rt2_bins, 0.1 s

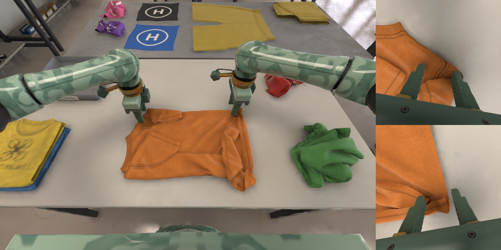R 552 -169 46, 1 0 -100, 100 0 1, 44. L 522 167 41, 0 -1 -100, 100 1 0, 44. Base. Head 0 56. Camera 157 0 513, 56 0 -83, 0 -100 0

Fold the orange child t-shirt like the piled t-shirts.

0 128 129 124 128 128 128 153 128 128 125 128 128 128 152 128 128 128 128 128
